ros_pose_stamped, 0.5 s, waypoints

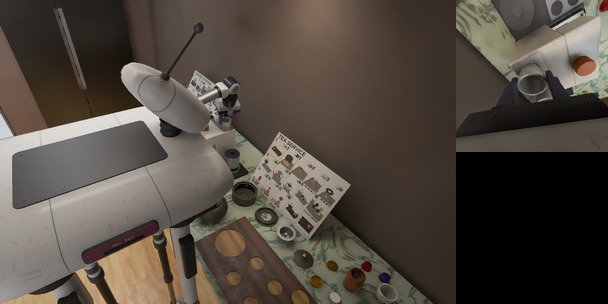R 628 422 256, 6 20 -98, -96 27 0, 55. Base. Camera -20 -530 964, 45 64 -62, 84 -55 4
pose: {position: {x: 0.6275, y: 0.4215, z: 0.2565}, orientation: {x: -0.601, y: 0.793, z: 0.062, w: 0.082}}
gripper: {position: 0.0548}
base: {forward: 0.0000, left: 0.0000, turn_left: 0.000}

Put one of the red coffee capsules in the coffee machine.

pose: {position: {x: 0.6271, y: 0.4216, z: 0.2549}, orientation: {x: -0.601, y: 0.793, z: 0.062, w: 0.082}}
gripper: {position: 0.0698}
base: {forward: 0.0000, left: 0.0002, turn_left: 0.000}
